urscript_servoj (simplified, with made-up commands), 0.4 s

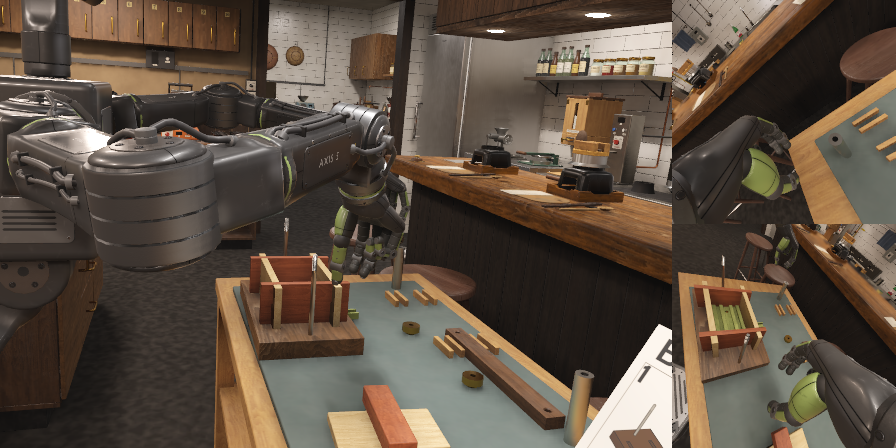R joints 86 69 -78 113 99 -64 4, 434 -222 182, -15 7 -99, 73 68 -6, 48, tips 15 16 124, 24 78 125, 6 78 125, -10 40 66, -21 39 60. L joints 99 35 -107 67 78 -52 40, 676 238 146, 0 0 -100, -100 -1 0, 36, tips 15 -21 125, 24 -72 125, 6 -73 125, -10 -40 66, -21 -39 59. Torso joints 421. Base. Camera 179 -949 422, 29 93 -22, 96 -29 7
right: servoj([1.5062, 1.1988, -1.3590, 1.9805, 1.7220, -1.1256, 0.0761])
right: rq_move(129)
right: set_thumb([0.015, 0.016, 0.124])
right: set_index([0.024, 0.078, 0.125])
right: set_middle([0.006, 0.078, 0.125])
right: set_ring([-0.010, 0.040, 0.066])
right: set_little([-0.021, 0.039, 0.060])
left: servoj([1.7307, 0.6083, -1.8631, 1.1764, 1.3640, -0.9049, 0.7065])
left: rq_move(160)
left: set_thumb([0.015, -0.021, 0.125])
left: set_index([0.024, -0.072, 0.125])
left: set_middle([0.006, -0.073, 0.125])
left: set_ring([-0.010, -0.040, 0.066])
left: set_little([-0.021, -0.039, 0.059])
set_torso([0.421])
set_base([0.000, 0.000, 0.0000])

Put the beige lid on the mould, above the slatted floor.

right: servoj([1.4249, 1.3980, -1.4051, 2.0983, 1.3261, -1.0349, 0.5290])
right: rq_move(127)
right: set_thumb([0.015, 0.015, 0.124])
right: set_index([0.024, 0.079, 0.125])
right: set_little([-0.022, 0.039, 0.059])
left: servoj([1.7291, 0.6068, -1.8632, 1.1737, 1.3640, -0.9034, 0.7050])
left: rq_move(159)
left: set_thumb([0.015, -0.022, 0.125])
left: set_index([0.024, -0.073, 0.125])
left: set_ring([-0.010, -0.040, 0.065])
set_base([0.000, 0.000, -0.0002])
